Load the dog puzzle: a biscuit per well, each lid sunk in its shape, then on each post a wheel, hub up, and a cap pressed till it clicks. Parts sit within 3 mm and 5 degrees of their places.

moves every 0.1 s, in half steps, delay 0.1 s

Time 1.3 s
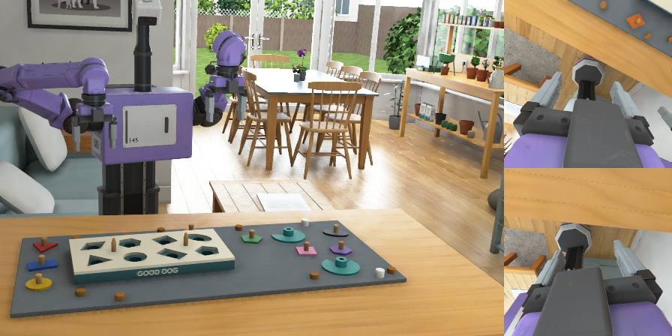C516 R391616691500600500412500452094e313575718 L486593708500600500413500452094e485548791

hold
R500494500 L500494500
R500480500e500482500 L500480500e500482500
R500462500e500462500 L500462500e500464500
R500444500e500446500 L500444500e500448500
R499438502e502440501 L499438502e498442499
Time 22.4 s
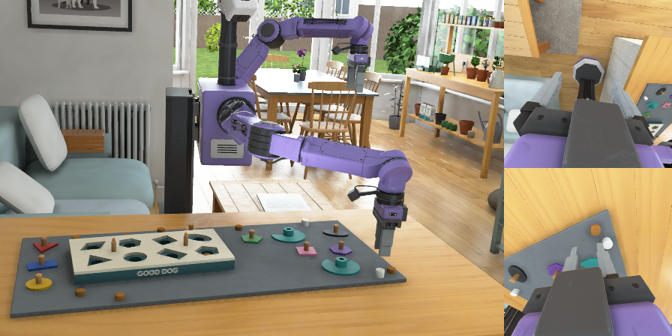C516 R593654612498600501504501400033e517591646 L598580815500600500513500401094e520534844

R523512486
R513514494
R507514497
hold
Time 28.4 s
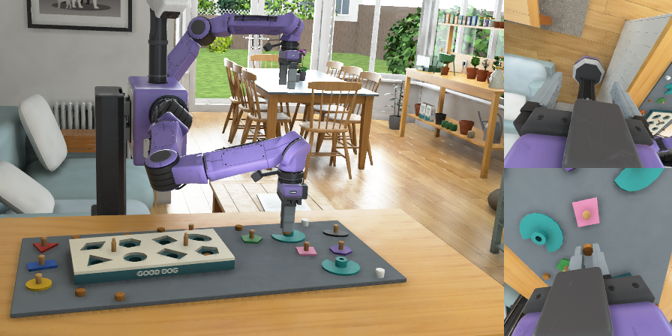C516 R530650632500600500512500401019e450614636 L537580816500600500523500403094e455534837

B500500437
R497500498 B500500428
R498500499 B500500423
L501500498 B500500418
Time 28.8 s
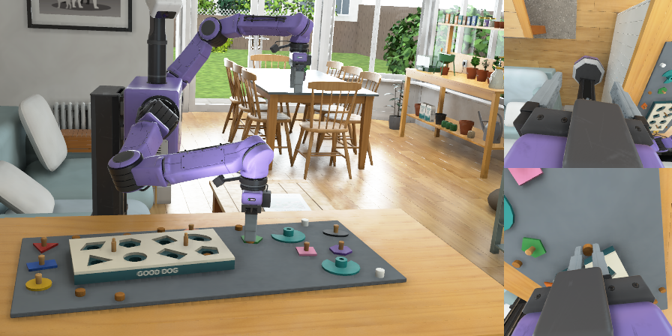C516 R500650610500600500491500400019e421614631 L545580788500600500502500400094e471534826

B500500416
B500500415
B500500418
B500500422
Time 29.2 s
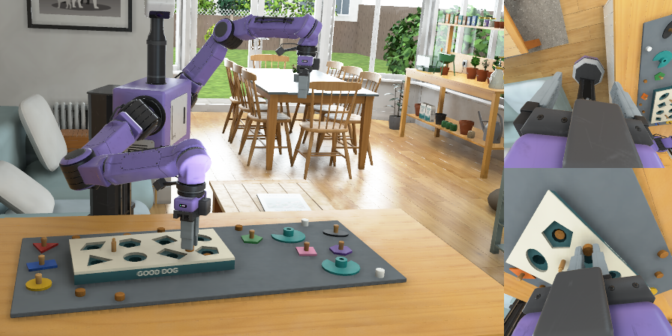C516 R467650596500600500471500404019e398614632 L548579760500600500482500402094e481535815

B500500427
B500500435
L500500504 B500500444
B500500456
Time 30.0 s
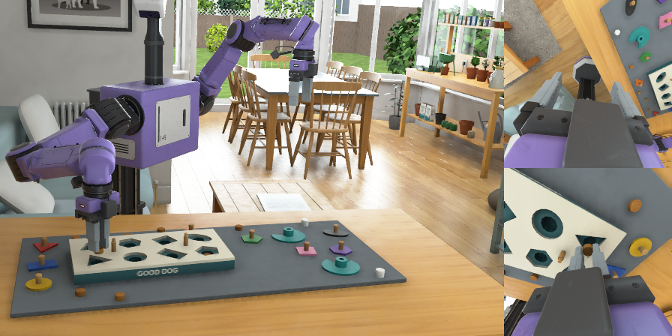C516 R419650587500600500445500416019e359614643 L542579723500600500455500411094e494534791

hold
hold
R500500500
L498500500
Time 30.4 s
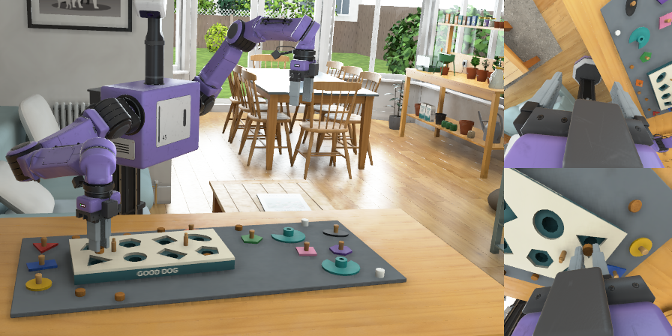C516 R420650587500600500446500416019e359614643 L542579724500600500456500410094e494534792

hold
hold
R496502500
R494506498
R492512498
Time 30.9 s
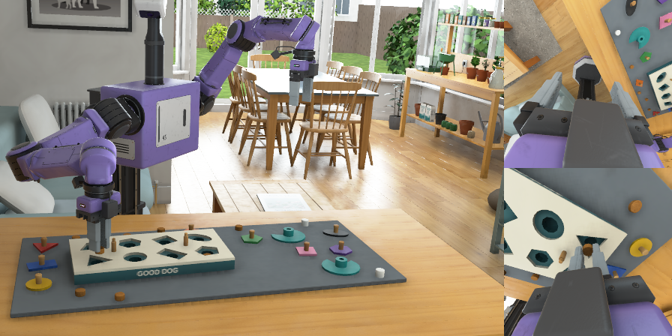C516 R420650587500600500446500416019e359614643 L542579724500600500456500410094e494534792

R492514498
R494516498
R498514500
hold
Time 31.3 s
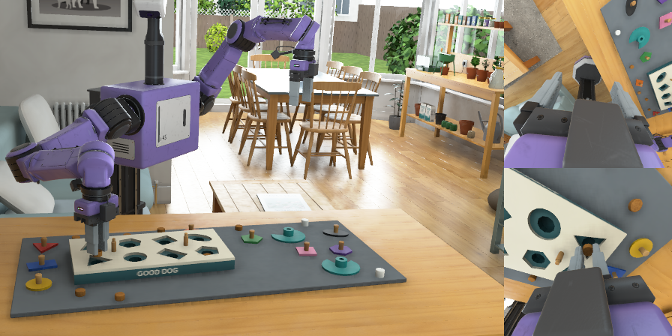C516 R418652587500600500446500416019e359615643 L542579724500600500456500410094e494534792

hold
hold
hold
R498510500
R498518498
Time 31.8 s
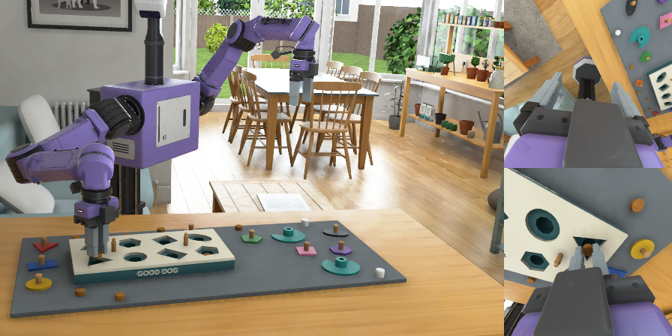C516 R418653587500600500446500416019e359616644 L542579724500600500456500410094e494534792

R498522498
R500516500
R500510500
R500504500500500500510
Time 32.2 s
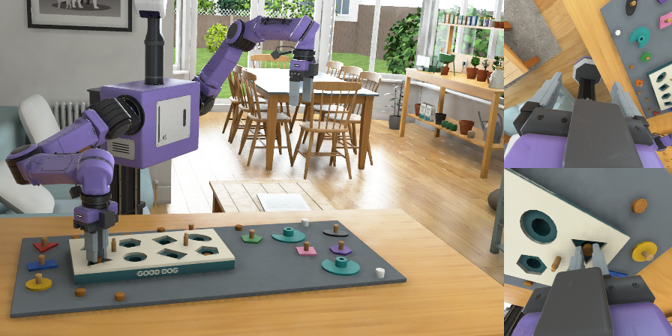C516 R418656587500600500446500416019e359617644 L542579724500600500456500410094e494534792

R500502500500500500509
hold
hold
R500498502
R500490502
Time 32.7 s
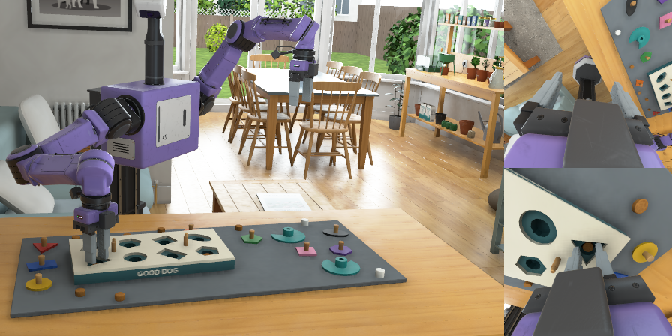C516 R418657587500600500446500416028e359617644 L542579724500600500456500410094e494534792

R500482502
R500478500
R500480500
hold
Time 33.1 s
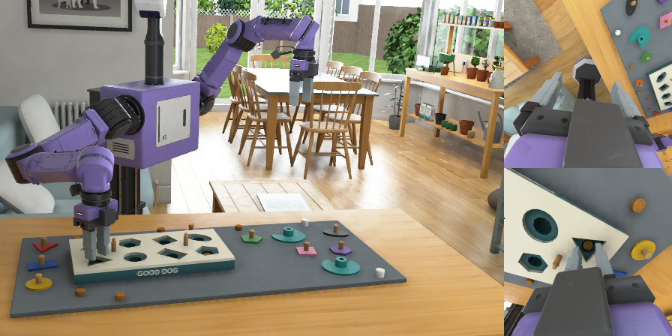C516 R418654587500600500446500416028e359616644 L542579724500600500456500410094e494534792

hold
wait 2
R500498492
R499498482
R497496466500504500500
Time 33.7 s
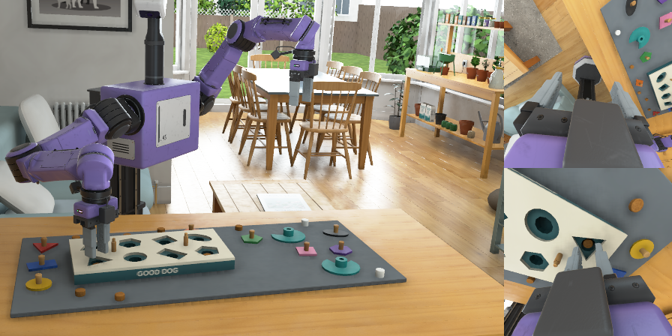C516 R418653587500600500446500416028e359615643 L542579724500600500456500410094e494534792

R496496448500508500500e523488479
R495498428500514500500
R495500412500518500506
R494500404498520500500
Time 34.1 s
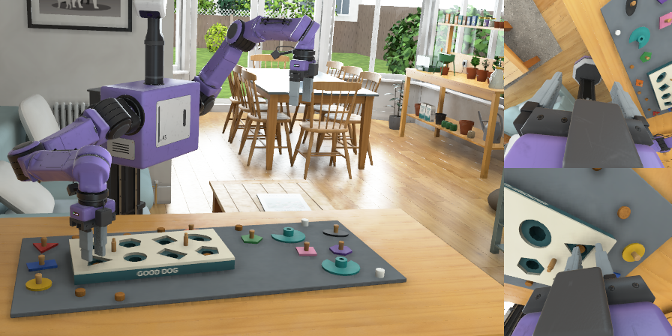C516 R418653580500600501443500418028e362613640 L542579724500600500456500410094e494534792

R492502406498520500500
R493504420498522498500
R495506436498522498500
R496510456498518498500
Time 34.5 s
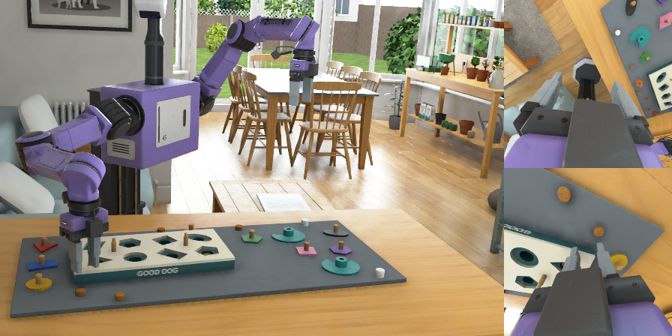C516 R416654564500600501433501426034e371601633 L542579724500600500456500410094e494535792

R497514472498514500500
R497516486498508500500
R500514494
hold
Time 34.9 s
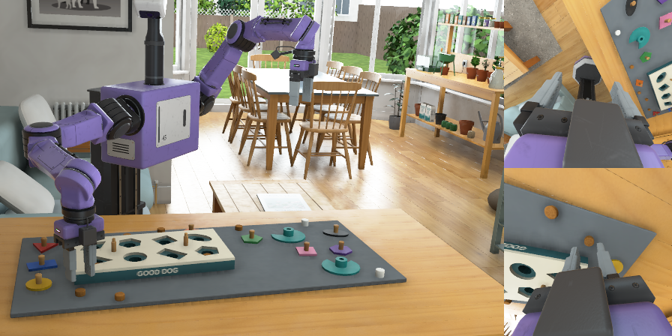C516 R416655559500600501428500431034e374598631 L542579724500600500456500410094e494535792

hold
hold
hold
R500512500500500500495
R498522498
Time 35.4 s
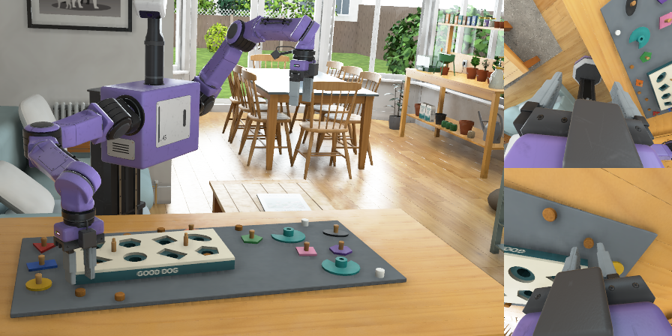C516 R416656559500600500427500432034e374598631 L542579724500600500456500410094e494535792

R498532498
R498532500
R500526500
R500518500500500500495
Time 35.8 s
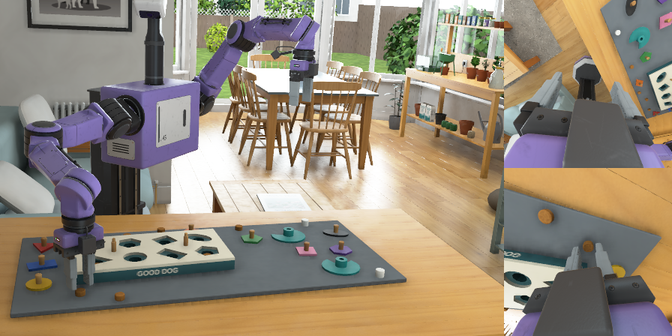C516 R416661559500600500427500431029e374597631 L542579724500600500456500410094e494535792

R502512500
R500508500500500500495
hold
R500504502500500500496
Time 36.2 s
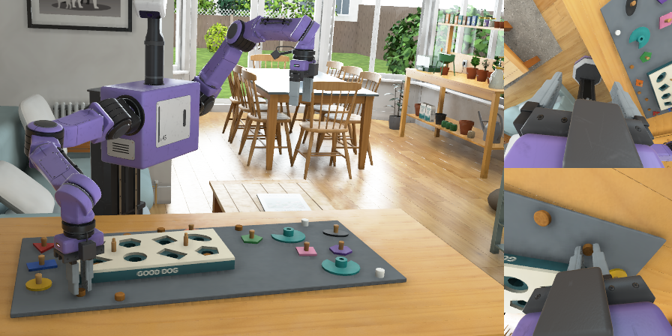C516 R416663559500600500427500432020e375596631 L542579724500600500456500410094e494535792

hold
hold
hold
R500500502
R504486508
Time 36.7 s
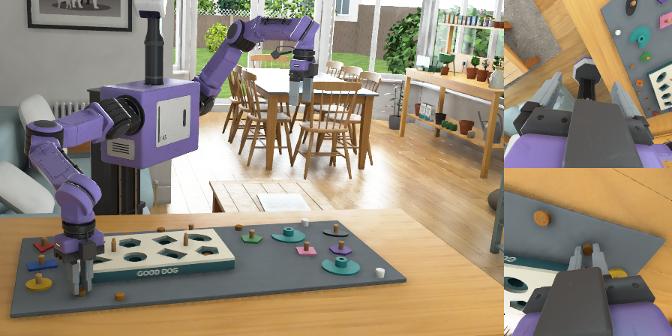C516 R416663559500600500427500432019e375597631 L542579724500600500456500410094e494535792

R511466518
R521444533
R530432549
R543434568500502500500
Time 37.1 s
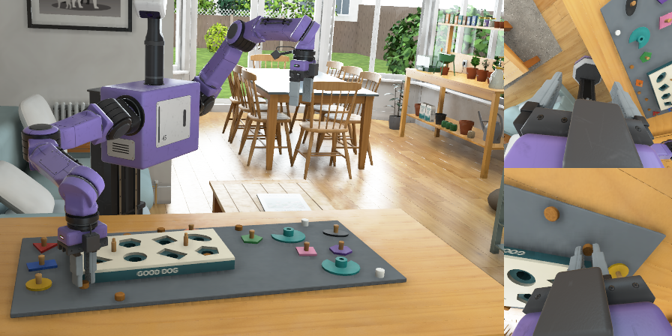C516 R418658562500600500427500431019e373599632 L542579724500600500456500410094e494535792

R553444584
R566460602
R572474613
R572490611
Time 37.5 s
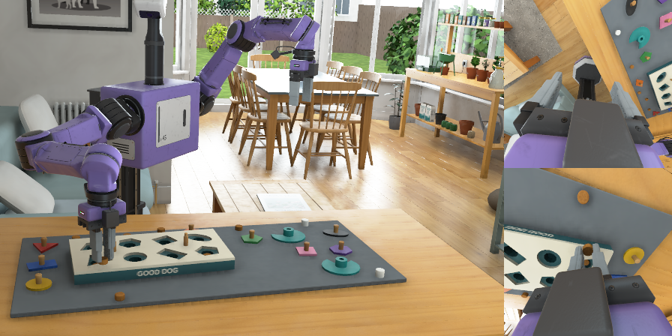C516 R428649577500600499427499432019e368605635 L542579724500600500456500410094e494535792

R564500602502502500500
R551510580
R538516563
R526520541e500510502
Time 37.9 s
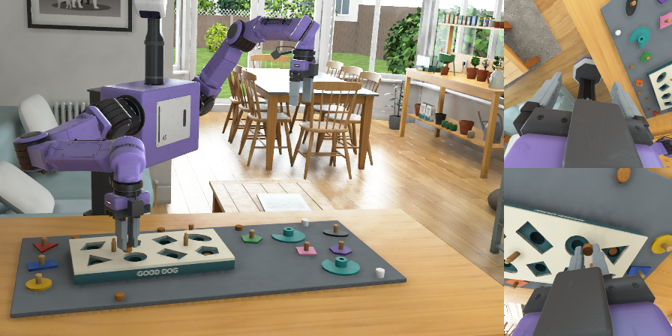C516 R437649590500600499426499433019e367605635 L542579724500600500456500410094e494535792

R517522527
R509520514
R504516508
hold
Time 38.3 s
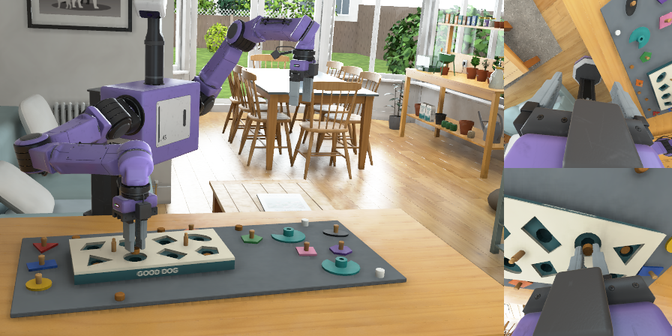C516 R439652594500600500426500433019e367606636 L542579724500600500456500410094e494534792

hold
R500502500
hold
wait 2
R500508500
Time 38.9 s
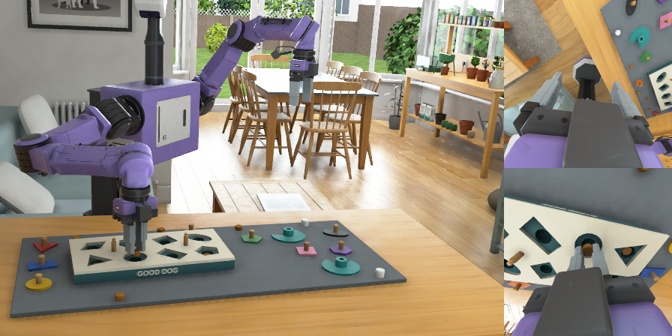C516 R439653594500600500426500433019e367607636 L542579724500600500456500410094e494534792

R498516498
R498524498
R498526498
R500522500
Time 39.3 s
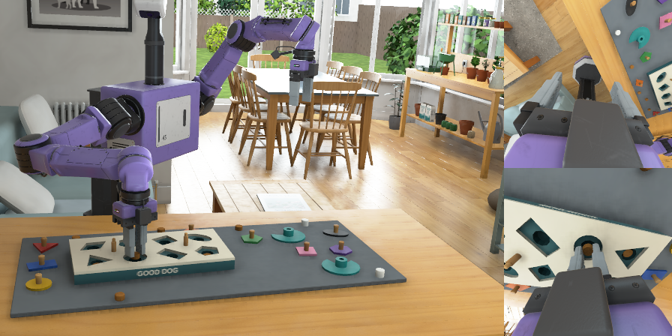C516 R439656594500600500426500433019e367607636 L542579724500600500456500410094e494534792

R500514500
hold
R500504500498500500510
R500502500498500500506
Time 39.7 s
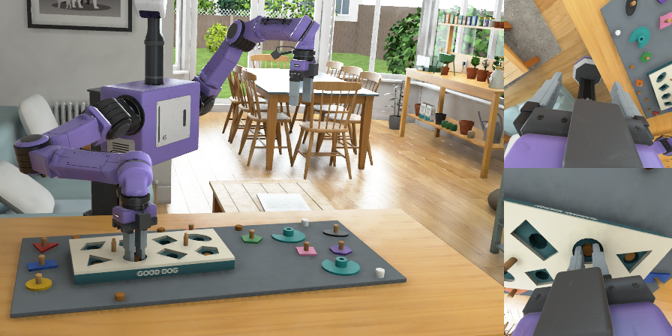C516 R439658594500600500426500433026e367607636 L542579724500600500456500410094e494534792

hold
hold
R500498502
R500488502
R500480502
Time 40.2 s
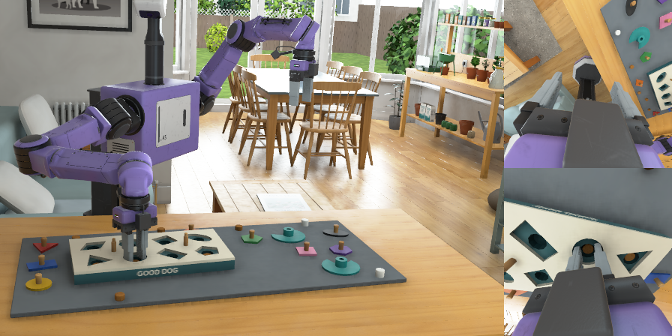C516 R439658594500600499426500433025e366608636 L542579724500600500456500410094e494534792

R500478500
R500482500
R500488500
hold
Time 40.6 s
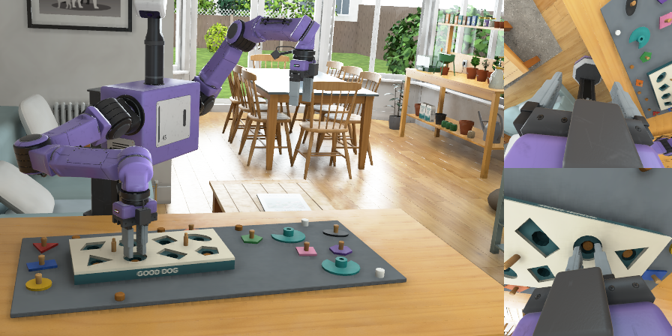C516 R439655594500600499426499433025e366607636 L542579724500600500456500410094e494534792

hold
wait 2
R500492494
R499486484
R499482468500504500500
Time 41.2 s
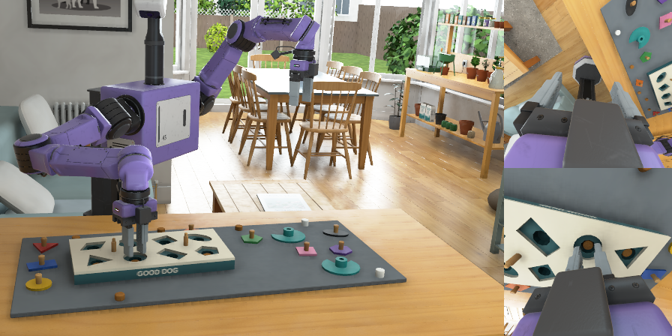C516 R439655594500600499426500433025e367607636 L542579724500600500456500410094e494534792

R498484452500506500500
R499488434500510500500
R499494416502512500509
R498500392502514500500
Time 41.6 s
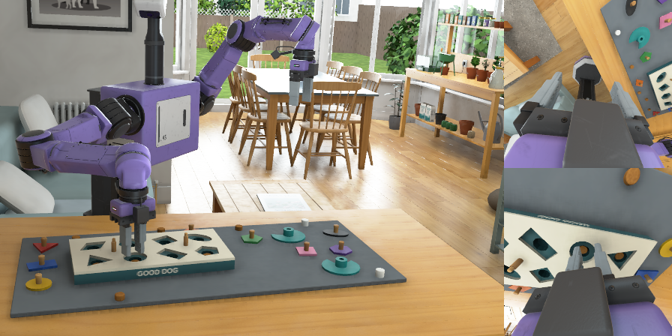C516 R439652586500600500424500435027e371601633 L542579724500600500456500410094e494534792

R497502374500516500500
R497504374498516500500
R498504390496516500500
R499508416496516498500
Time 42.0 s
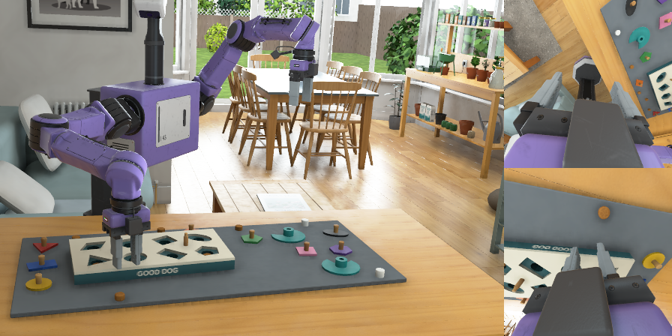C516 R438653570500600502419501441034e381590629 L542579724500600500456500410094e494534792

R500510440496516498500
R500514460498514498500
R501516474498510500500
R501516486
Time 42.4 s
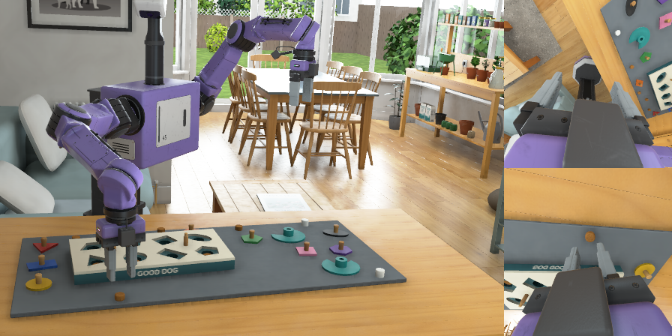C516 R438654557500600500414500449034e394584627 L542579724500600500456500410094e494534792

R500514494
hold
hold
hold
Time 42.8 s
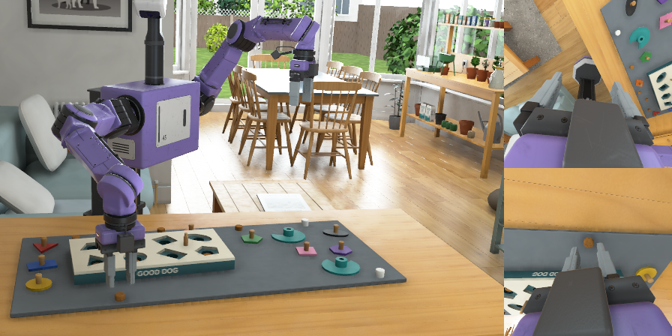C516 R438656556500600500413500451034e395585627 L542579724500600500456500410094e494534792

hold
hold
R500512498500500500495
R498522498
R498532498
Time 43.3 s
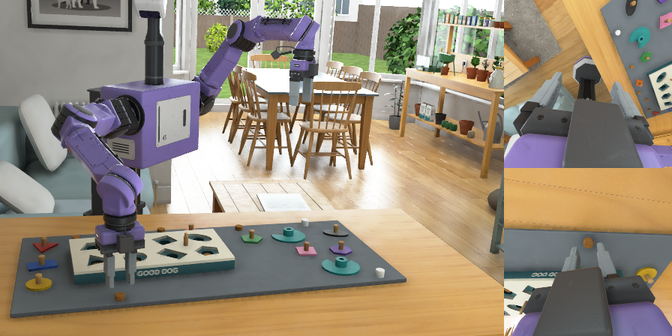C516 R438657556500600500413500451029e396585627 L542579724500600500456500410094e494534792

R498532500
R500526500
R500520500500500500495
R502512500
